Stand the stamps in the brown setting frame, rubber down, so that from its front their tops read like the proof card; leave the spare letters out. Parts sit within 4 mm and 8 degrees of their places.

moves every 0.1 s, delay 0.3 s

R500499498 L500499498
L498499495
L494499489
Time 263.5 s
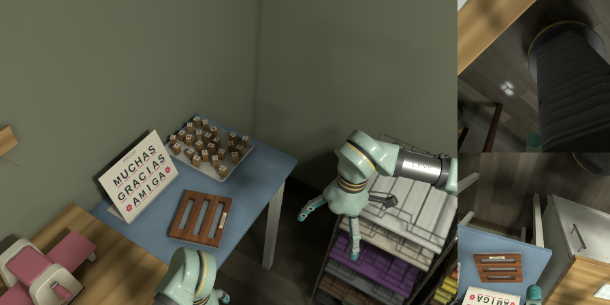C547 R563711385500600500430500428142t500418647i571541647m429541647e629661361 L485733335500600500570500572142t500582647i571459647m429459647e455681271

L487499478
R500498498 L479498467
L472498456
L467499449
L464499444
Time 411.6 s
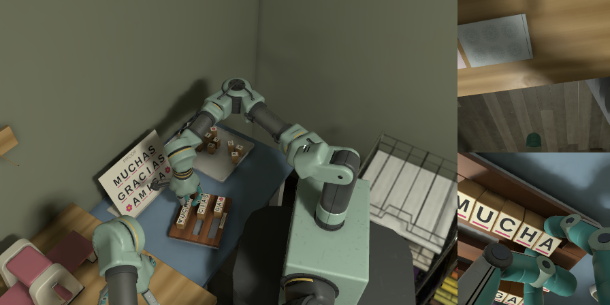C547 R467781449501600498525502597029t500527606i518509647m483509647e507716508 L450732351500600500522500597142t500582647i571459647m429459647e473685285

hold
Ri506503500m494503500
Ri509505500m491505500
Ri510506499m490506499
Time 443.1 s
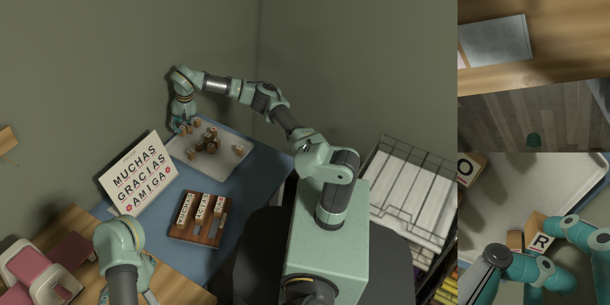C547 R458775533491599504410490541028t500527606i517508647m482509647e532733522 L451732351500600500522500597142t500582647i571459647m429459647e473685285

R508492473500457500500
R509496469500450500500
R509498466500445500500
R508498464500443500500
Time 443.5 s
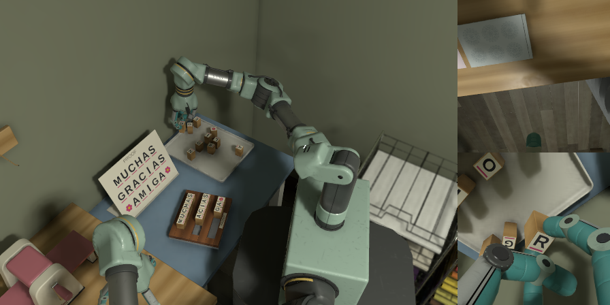C547 R459767528490599502402490517028t500527606i517508647m482509647e532727523 L451732351500600500522500597142t500582647i571459647m429459647e473685285

R507498463500442500500
R506498463499441500500
R505498462499441500500
R505499461499441500500
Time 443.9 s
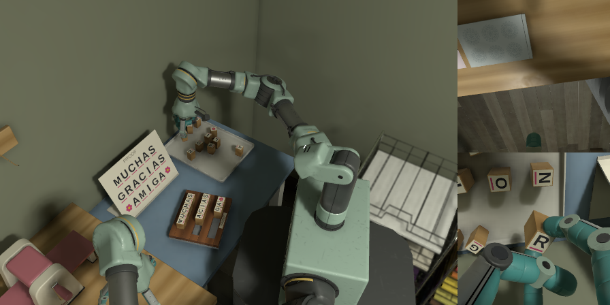C547 R461767517491599496410490457028t500527606i517508647m482509647e535726524 L451732351500600500522500597142t500582647i571459647m429459647e473685285

R504499460500441500500
R504499459500441500500
R503498458500441500500
R503498457500442500500
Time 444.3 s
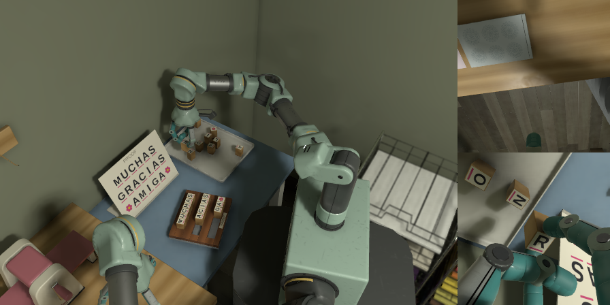C547 R463767505495599491456490411028t500527606i517508647m482509647e534724523 L450732351500600500522500597142t500582647i571459647m429459647e473685285

R504498456500442500500
R504498455500442500500
R505499455499441500500
R505499454499441500500
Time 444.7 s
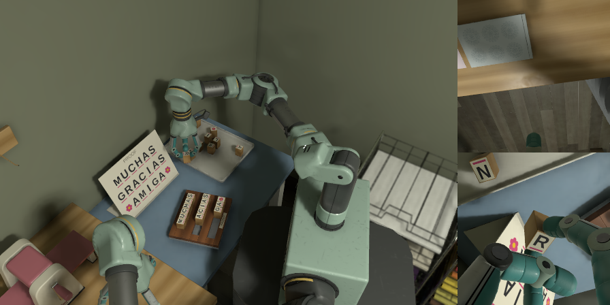C547 R464767492502599490520490403028t500527606i517508647m482509647e528721521 L450732351500600500522500597142t500582647i571459647m429459647e473685285

R506499453499441500500
R506498452500441500500
R507499452500442500500
R509499451500442500500
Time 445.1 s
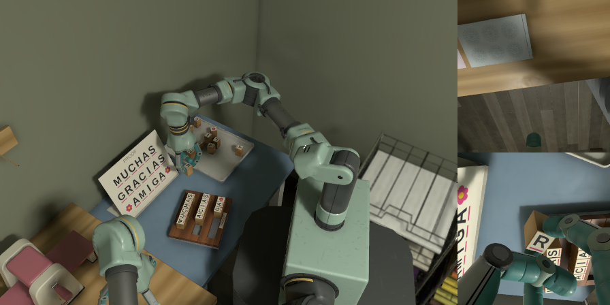C547 R465767477508599493576489436028t500527606i517508647m482509647e521718518 L450732351500600500522500597142t500582647i571459647m429459647e473685285

R510499452500442500500
R511499452499441500500
R512499452499441500500
R513501453499442500500
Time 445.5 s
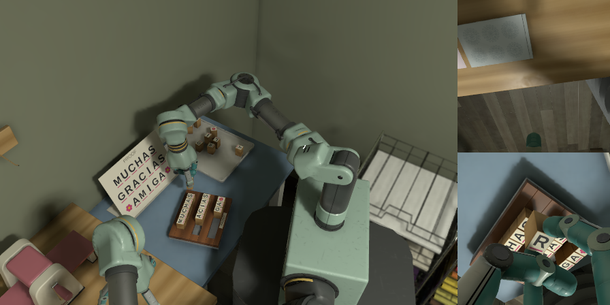C547 R467767461511599500599489496028t500527606i517508647m482509647e512714511 L450732351500600500522500597142t500582647i571459647m429459647e473685285

R514502454500444500500
R514504457500446500500
R513505462500451500500
R512505468499458500500
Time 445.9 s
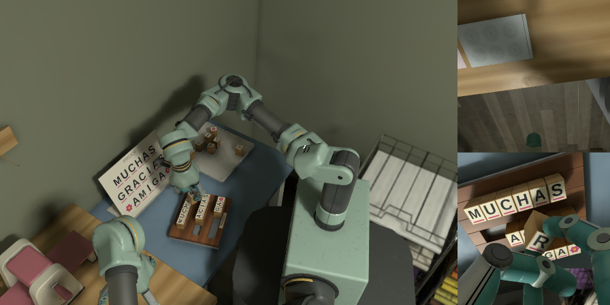C547 R471767446509599506580490559028t500527606i517508647m482509647e504710503 L450732351500600500522500597142t500582647i571459647m429459647e473685285

R510504476499468500500
R508503483499477500500
R505501490500487500500
R503500495500493500500
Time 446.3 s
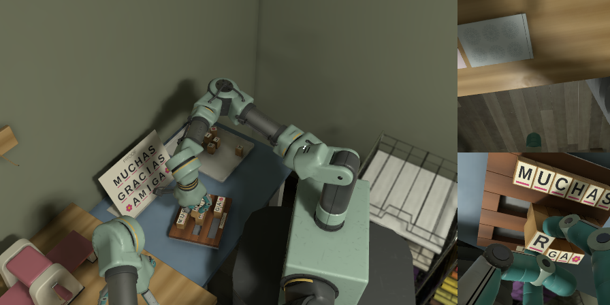C547 R474769434504599510539489592028t500527606i517508647m482509647e496707495 L450732350500600500522500597142t500582647i571459647m429459647e473685285

hold
hold
hold
hold
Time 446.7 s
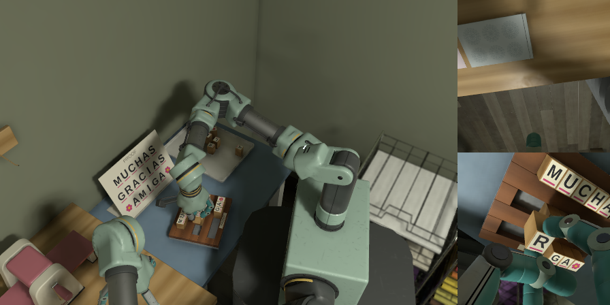C547 R475770430503599510523489597028t500527606i517508647m482509647e494706491 L450732350500600500522500597142t500582647i571459647m429459647e473685285

hold
R501499501
R501499502
hold
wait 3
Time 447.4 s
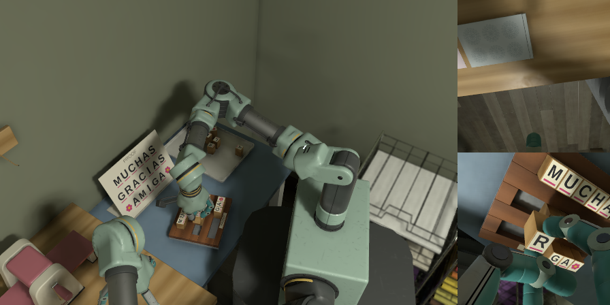C547 R475770430503599510523489597028t500527606i517508647m482509647e494706491 L450732350500600500522500597142t500582647i571459647m429459647e473685285

R501501500500502500500
R500504501501504499500
R500509501
R500514501
R501518500
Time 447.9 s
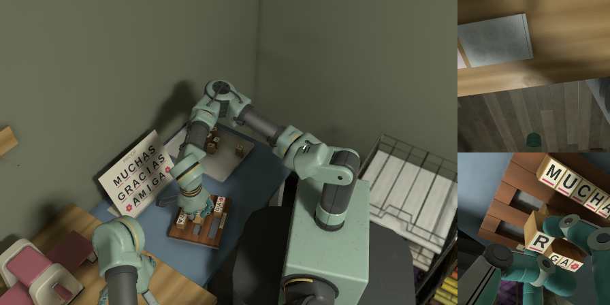C547 R475770431503599510523489597028t500527606i517508647m482509647e494706492 L450732350500600500522500597142t500582647i571459647m429459647e474685285

R501521500
R502519501
R502516502
R502511502
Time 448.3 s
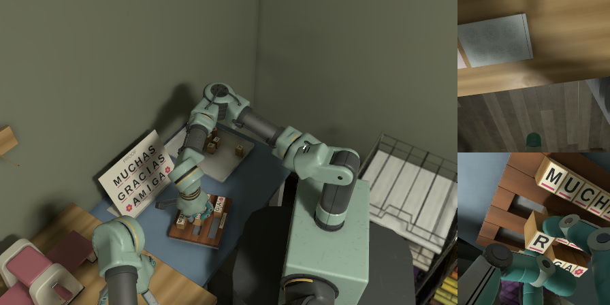C547 R475774431504599511526488596028t500527606i517508647m482509647e493709491 L450732350500600500522500597142t500582647i571459647m429459647e473685285

R502508502
R501504501
R501502501
hold
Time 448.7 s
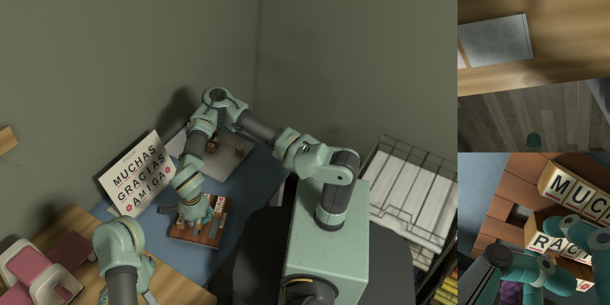C547 R475780431504599511526488596028t500527606i517508647m482509647e492713491 L450732350500600500522500597142t500582647i571459647m429459647e473685285

hold
Ri504502500m496503500
Ri507504500m493504500
Ri509506500m490506500
Ri506504500m494503500
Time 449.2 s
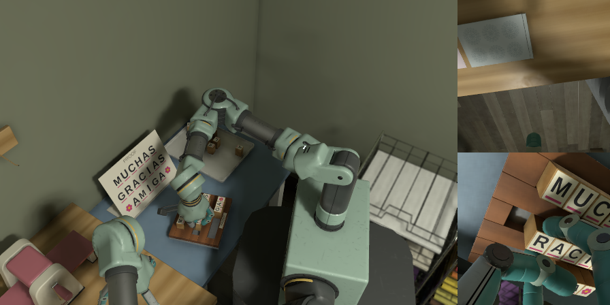C547 R475781431504599511526488596028t500527606i517508647m482509647e493714492 L450732350500600500522500597142t500582647i571459647m429459647e474685285

Ri500501500m500501500
Ri496499500m504498500
Ri495498500
Ri497499500
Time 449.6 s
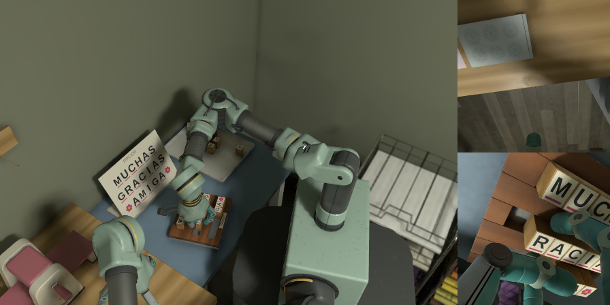C547 R475781431504599511526488596040t500527606i525513647m474514647e493714492 L450732350500600500522500597142t500582647i571459647m429459647e473685285

Ri499500500
hold
hold
hold
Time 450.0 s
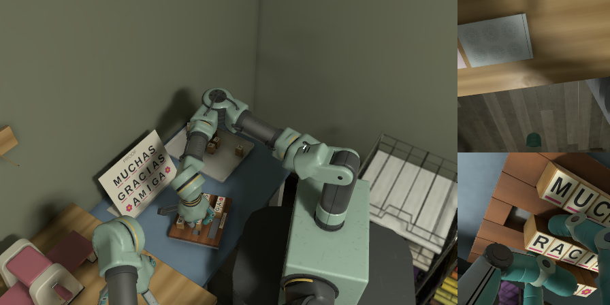C547 R475781431504599511526488596035t500527606i521511647m478512647e493714492 L450732350500600500522500597142t500582647i571459647m429459647e473685285

R501493500
R501487501500501500500
R500480504500504500500
R499477509500510500500
R497481518500520500500
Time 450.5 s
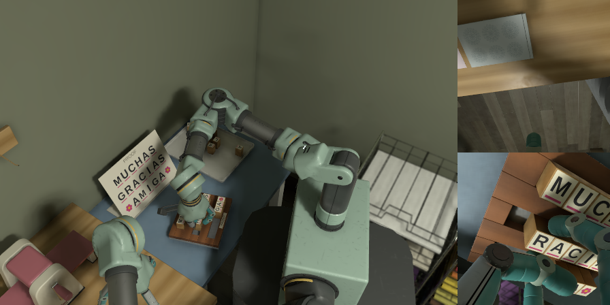C547 R475781431504599511526488596035t500527606i521512647m478512647e493714492 L450732350500600500522500597142t500582647i571459647m429459647e473685285

R494487528501530500500
R492493539502541499500
R491497546502548499500
R491498551502553498500
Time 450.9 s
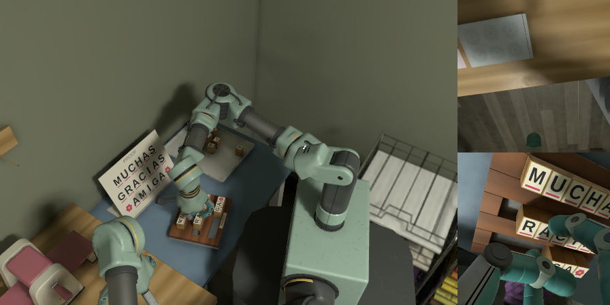C547 R475774435505599510539488591035t500527606i521512647m478512647e495710494 L450732350500600500522500597142t500582647i571459647m429459647e474685285

R491499554502555498500
R492499555501556498500
R493499556501556498500
R494499556501556498500
